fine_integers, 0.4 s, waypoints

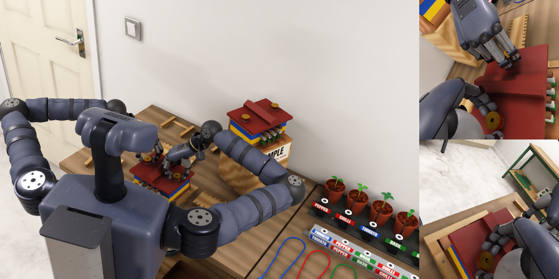R 428 -52 111, -1 0 -100, -13 99 0, 30, tips 15 24 124, 24 70 125, 6 69 125, -10 40 66, -21 39 59. L 479 75 111, 1 1 -100, -33 94 0, 31, tips 15 -24 124, 24 -70 126, 6 -70 125, -10 -41 66, -22 -39 60. Base. Camera -672 -394 1153, 78 17 -61, 26 -96 7
42798,-5219,11055,1981,-31279,39,3026,1462,2416,12431,2386,6964,12516,596,6921,12476,-952,4001,6647,-2094,3905,5937,47902,7530,11111,-5250,30913,83,3134,1522,-2355,12418,2378,-6987,12586,633,-6991,12527,-989,-4071,6576,-2161,-3864,5974,0,0,0

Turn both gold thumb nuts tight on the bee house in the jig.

42794,-5184,11031,11982,-29030,-4,3035,1475,2406,12433,2387,6964,12511,594,6927,12473,-958,4014,6580,-2072,3898,5939,47844,7487,11013,-14954,27663,49,3106,1506,-2354,12413,2377,-6907,12591,632,-6978,12523,-1013,-4084,6595,-2125,-3870,5919,-2,0,-1
